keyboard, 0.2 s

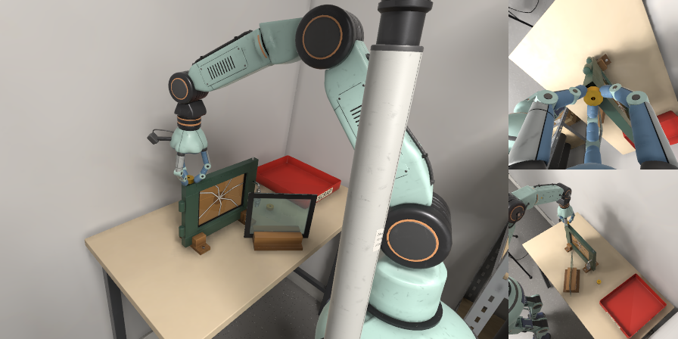R -134 441 753, 1 100 0, 34 0 94, 23, tips 0 -19 146, 16 10 146, -18 9 146. Base. Camera 1450, 5 46 88, 99 -11 0

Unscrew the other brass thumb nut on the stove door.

> q26 x15 index 1 -1 1
